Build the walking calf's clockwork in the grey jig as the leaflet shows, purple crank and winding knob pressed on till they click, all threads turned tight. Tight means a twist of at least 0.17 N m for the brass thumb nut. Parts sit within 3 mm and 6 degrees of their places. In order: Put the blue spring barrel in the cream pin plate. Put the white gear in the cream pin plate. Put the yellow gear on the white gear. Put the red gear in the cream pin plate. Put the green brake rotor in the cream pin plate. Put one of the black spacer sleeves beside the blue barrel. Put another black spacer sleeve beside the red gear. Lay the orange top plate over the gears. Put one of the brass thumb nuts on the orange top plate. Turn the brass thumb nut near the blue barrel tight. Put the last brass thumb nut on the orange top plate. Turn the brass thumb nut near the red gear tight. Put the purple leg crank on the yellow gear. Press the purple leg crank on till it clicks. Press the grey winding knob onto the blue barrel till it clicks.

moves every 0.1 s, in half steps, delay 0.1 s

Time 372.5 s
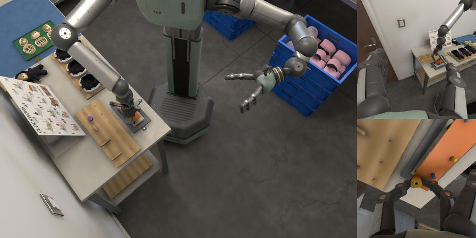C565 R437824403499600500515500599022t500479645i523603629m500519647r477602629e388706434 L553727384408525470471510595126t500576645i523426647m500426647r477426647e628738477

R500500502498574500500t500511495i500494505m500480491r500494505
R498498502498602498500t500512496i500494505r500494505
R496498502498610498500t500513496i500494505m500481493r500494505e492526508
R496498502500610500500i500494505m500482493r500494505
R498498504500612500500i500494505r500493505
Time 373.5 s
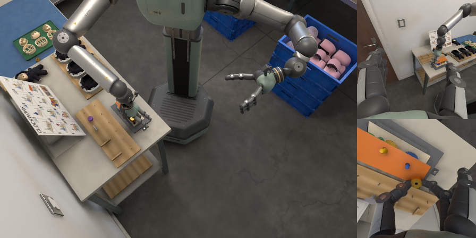C565 R437824403499600499588501453018t500481644i523588640m500516646r477587641e383719440 L553727384408525470471510595126t500576645i523426647m500426647r477426647e628738477

R498500504500610500500t500511496m500482493r500495503e500522506
R500500504498584500500t500505498i500501500m500491497r500499500
R500498504500538500500t500499500i500503499m500499500r500502498
Rm500501500
Rt500499500
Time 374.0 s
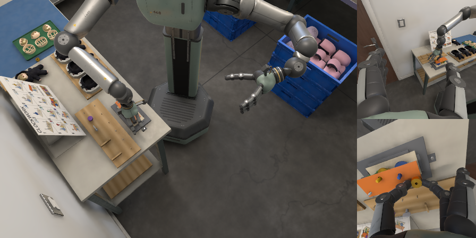C565 R437824403499600500547501412021t500480644i523588640m500518647r477585641e383723441 L553727384408525470471510595126t500576645i523426647m500426647r477426647e628738477

Rt500499500
Rt500498500m500501499r500501500
Rt500497500i500501499m500503499
hold
R498500502498490500500m500502500r500501500
R498498502500450500500i500507495r500508495
R500498502500410500500t500499500r500511492
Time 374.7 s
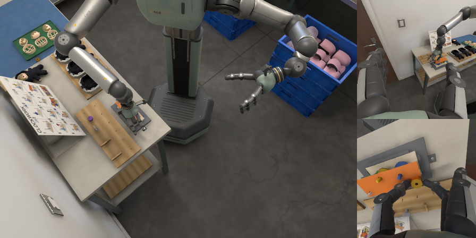C565 R437824403499600500554501416027t500477645i523586642m500522646r477588640e383722441 L553727384408525470471510595126t500576645i523426647m500426647r477426647e628738477

R500498500500392500500i500515489m500501500r500511492e508476488
R498498502502388500500i500512491
R498498502502388500500r500505495
R500500502500390500500i500506495r500503497e508470488
R500498502500390500500
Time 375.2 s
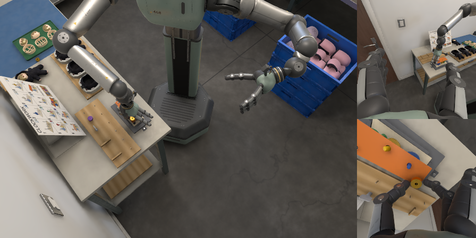C565 R437824403499600500600501491029t500476645i523599633m500522646r477600632e384717439 L554727384408525470471510595126t500576645i523426647m500426647r477426647e628738477

R498498502502390500500
R498498502502388500500r500501499
R500498502500388500500i500501499
R500498502500388500500e519470483
R498498502500398500500t500501500m500499500
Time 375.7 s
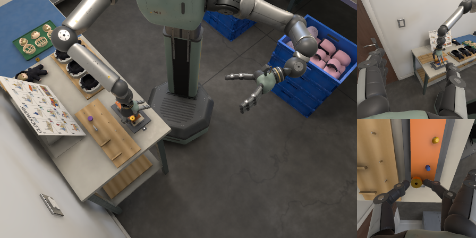C565 R437824403499600500550500587029t500476645i523602630m500522646r477602629e387708435 L553727384408525470471510595126t500576645i523426647m500426647r477426647e629738477

R498498502500438500500t500504500m500496500
hold
Rt500504500m500496500
Rt500504500m500496500
Rt500499500m500501500
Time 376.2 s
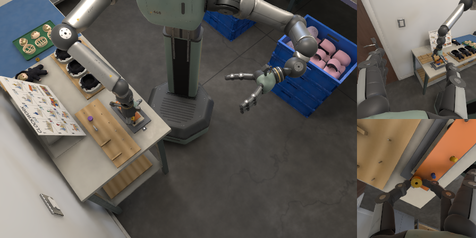C565 R437824403499600500514500599022t500479645i523601630m500519646r477602629e388706434 L553727384408525470471510595126t500576645i523426647m500426647r477426647e629738477

R498500502500512500500t500504499i500500499m500493498r500499502
R498500502500552500500t500509497i500497502m500486495r500496503
R498498502498590500500t500513496i500494505m500481493r500494505
R498498502498608500500t500512495i500494505m500483493r500494505e492528508
R498498502498610500500t500513495i500495503m500483493r500494505
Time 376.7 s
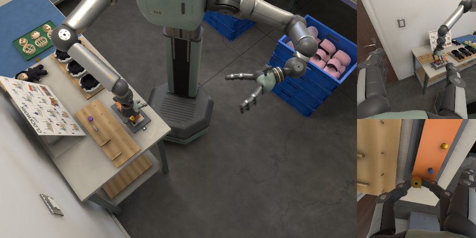C565 R437824403499600500566501575018t500481645i523594637m500516646r477597633e386710436 L553727384408525470471510595126t500576645i523426647m500426647r477426647e628738477

R498498502498610500500i500496503r500494505
R498498504498612500500r500493505e490522510
R498498504498610498500i500495503r500493504
R498500504498610498500i500498501r500493504
R496500504500610500500r500493504
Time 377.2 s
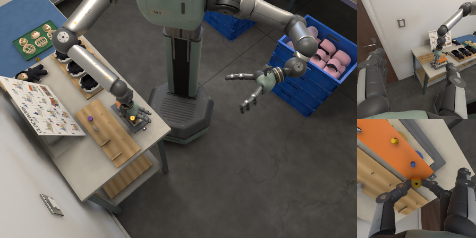C565 R437824403499600500600501493018t500481644i523588641m500517646r477588640e384716438 L554727384408525470471510595126t500576645i523426647m500426647r477426647e628738477

R498500504500612500500i500498501r500493504e500522506
R498500504498612500500i500496502m500482493r500493504
R498498504498602500500t500509497i500497502m500487496r500497501
R498498504500560500500t500503499i500501499m500496499r500502499
Rt500499500i500503498m500500499r500505498
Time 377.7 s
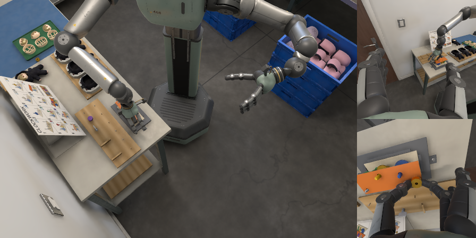C565 R437824403499600500550501414018t500481644i523585642m500517646r477580644e383723441 L553727384408525470471510595126t500576645i523426647m500426647r477426647e628738477

R500498502500502500500m500500499r500504498
Rt500499500i500502499
Rt500498500m500500499
Rt500497500m500502500
R498500502500490500500t500497500
R498500502500450500500
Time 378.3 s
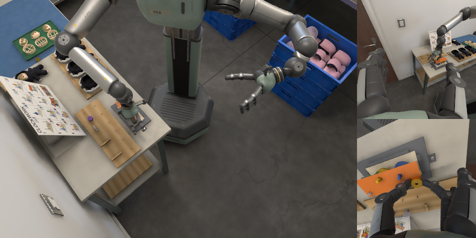C565 R437824403499600500548501412023t500479645i523588640m500520646r477584642e383723441 L553727384408525470471510595126t500576645i523426647m500426647r477426647e628738477

R500498502500408500500i500506496r500508495e504476490
R500498502500392500500t500499500i500510493m500502501r500513492
R498498502502390500500i500510492r500513491
R498498502502390500500t500499500i500508494r500510493e508474488
R500498502500390500500
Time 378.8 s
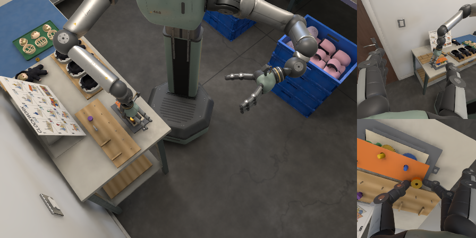C565 R437824403499600500598501480028t500477645i523597634m500522646r477597634e384717439 L554727384408525470471510595126t500576645i523426647m500426647r477426647e628738477

R500498502500388500500
R500498504502388500500i500504496r500504496
R500498502502388500500i500504496e514468486
R498498502500390500500r500504496
R498498502500390500500r500502498
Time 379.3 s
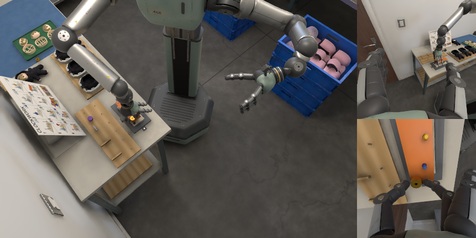C565 R437824403499600500566501575029t500476645i523599633m500522647r477598633e387709436 L553727384408525470471510595126t500576645i523426647m500426647r477426647e628738477

R498498502500400502500t500501500m500498500r500505496
R498498502500440502500t500504500m500495500
hold
Rt500504500m500495500
Rt500504500m500499500
